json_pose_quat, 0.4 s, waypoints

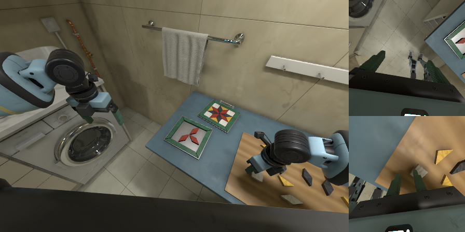R 346 -311 845, 0 0 -100, 36 -93 0, 33. L 432 286 1010, 0 0 -100, 0 -100 0, 110. Base. Camera 171 5 1354, 66 4 -75, 7 -100 0
{"right": {"position": [0.346, -0.311, 0.845], "rotation": [0.000, 0.983, 0.184, 0.001], "gripper": 0.033}, "left": {"position": [0.432, 0.286, 1.010], "rotation": [0.000, 1.000, 0.000, 0.000], "gripper": 0.110}, "base": [0.000, 0.000, 0.000]}

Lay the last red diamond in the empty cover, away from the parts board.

{"right": {"position": [0.291, -0.386, 0.845], "rotation": [-0.001, 0.980, 0.197, -0.001]}, "left": {"position": [0.432, 0.286, 1.011]}}
